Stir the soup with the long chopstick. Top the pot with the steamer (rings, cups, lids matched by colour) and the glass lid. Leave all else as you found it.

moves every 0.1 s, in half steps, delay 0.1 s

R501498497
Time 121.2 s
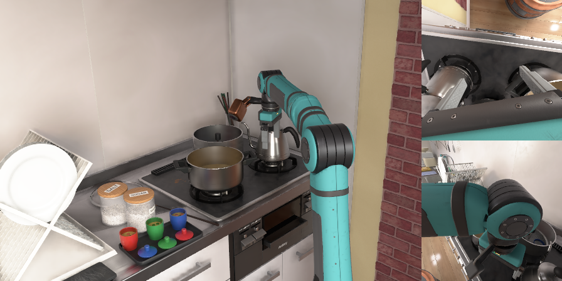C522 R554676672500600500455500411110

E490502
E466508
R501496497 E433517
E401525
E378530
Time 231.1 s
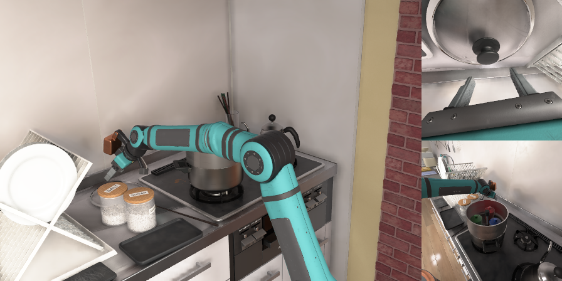C522 R404697661439573531455500410072

R500546500
R501542497
R501538497
R501522497
R501508497
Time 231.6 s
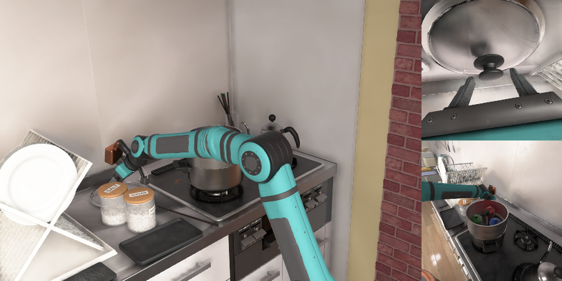C522 R404707661439573531455500410072

hold
R501498497500500500460
R501498497500500500460
R501498497500500500460
R501496497500500500460
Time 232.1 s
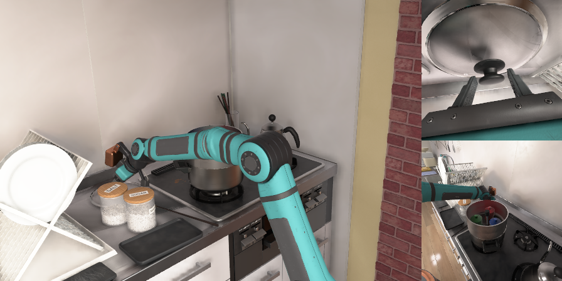C522 R404709661439573531455500410046

R501496497500500500490
R501496497500500500490
R501496497500500500490
hold
hold
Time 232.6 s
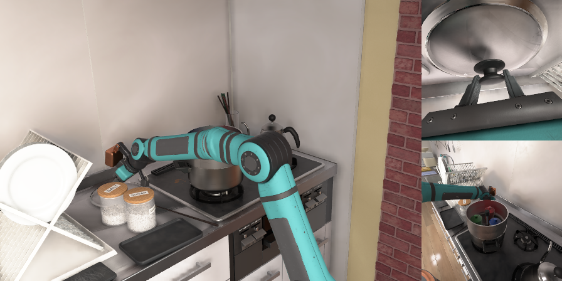C522 R404709661439573531455500410046

hold
hold
R501480497
R501462497
R502430499
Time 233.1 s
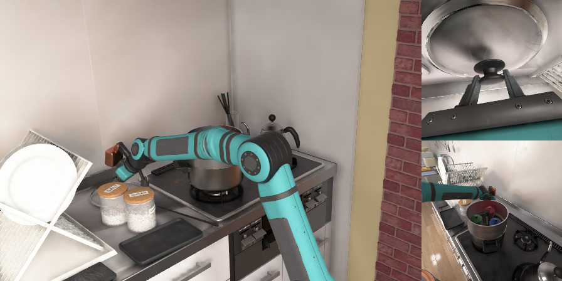C522 R404709661439573530455500410046

R503404496
R503384496
R503374496
R501370497
R504368498
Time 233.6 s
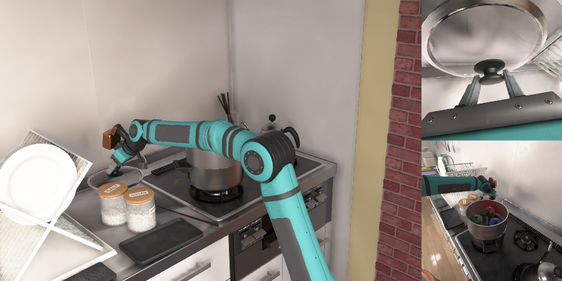C522 R404689661439573530455500410046

R510370497
R523374497501502502500
R546382497501506502500
R568392497501510502500
R590412496500512500500
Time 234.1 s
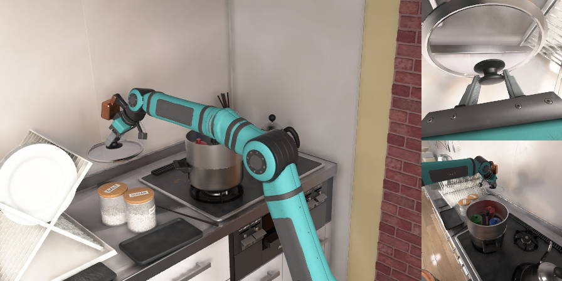C522 R408661661439573531454500411046

R605432493500514500500
R616452494500516500500
R622462495502516499500
R626466494502518499500
R625468494500518500500
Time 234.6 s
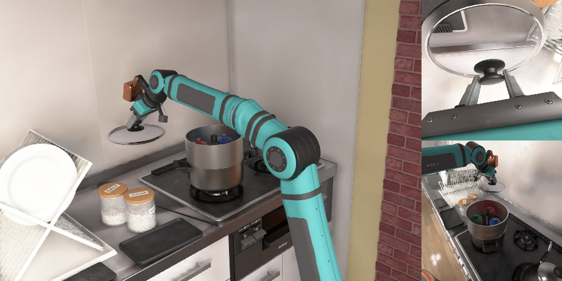C522 R431647661443573538445500417046

R625468493500518500500
R625470494500516500500
R626470495502518499500
R627470496500518500500
R625468494500518500500
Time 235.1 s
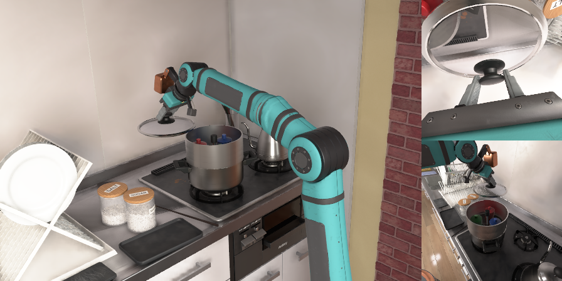C522 R460641660448573545434500425046

R626470494500516500500
R626470494501518499500
R623478494501518499500
R605504495501514499500
R580532495500510500500
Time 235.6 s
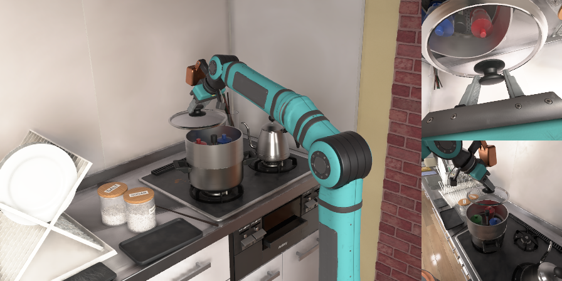C522 R488635660455573552424500435046

R548546498500506500500
R522542498
R508522496
hold
hold
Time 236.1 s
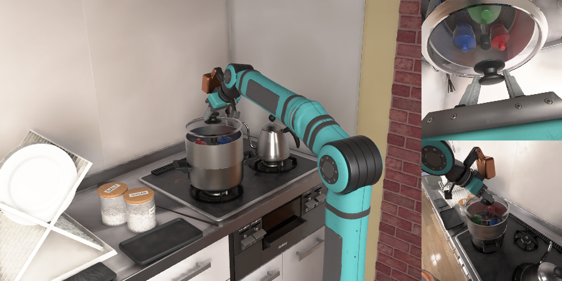C522 R499643660458573554421500438046

hold
hold
R500508497
R500520497
R500528497
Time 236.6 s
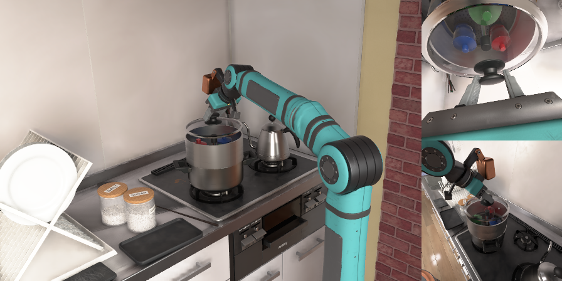C522 R499644660458573554421500438046

R502526497
R502522497
R502518497
R501512496
hold
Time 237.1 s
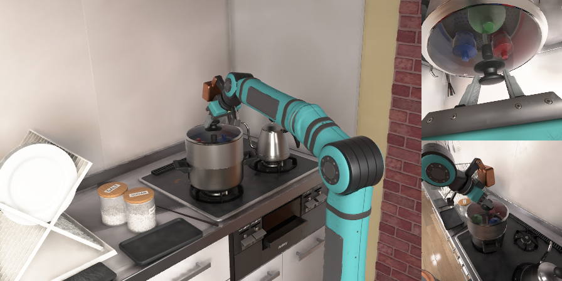C522 R499651660458573554421500438046

hold
hold
R502496497
hold
hold
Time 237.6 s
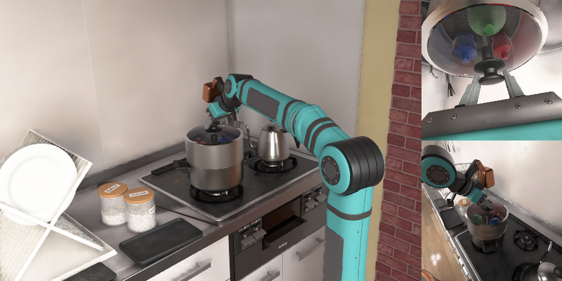C522 R499651660458573554421500438046

R500496497
R502496497
hold
hold
hold
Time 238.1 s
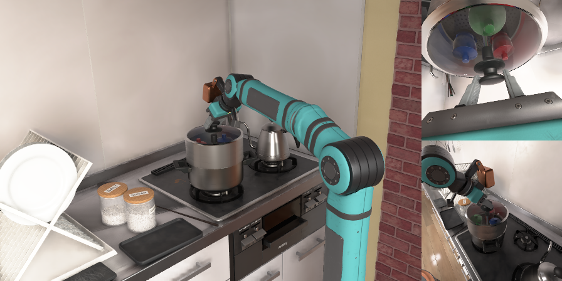C522 R499651660458573554421500438046

hold
R500496497500500500524
hold
hold
hold
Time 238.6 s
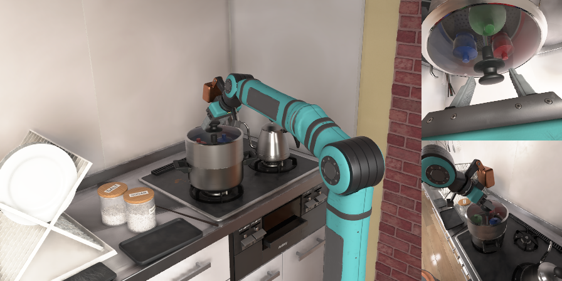C522 R499651660458573554421500438070

hold
hold
R501482496
R503464492
R510434485
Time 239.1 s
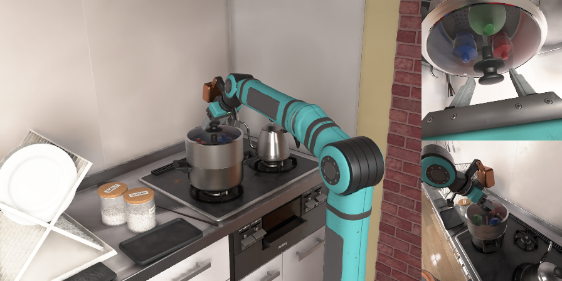C522 R499650660458573554421500438070

R520414475
R528402464
R533406455
R529424459
R522446469
